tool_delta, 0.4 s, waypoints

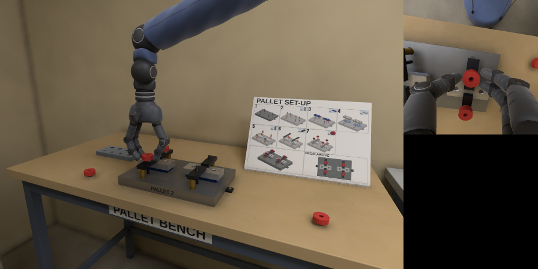R -175 277 770, 0 100 0, -95 0 32, 40, tips 0 -32 177, 15 31 178, -15 30 178. Base. Camera 1239, 0 26 97, 100 -1 0

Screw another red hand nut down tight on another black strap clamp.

R499501500500500410499t500500500i500500500m500500500
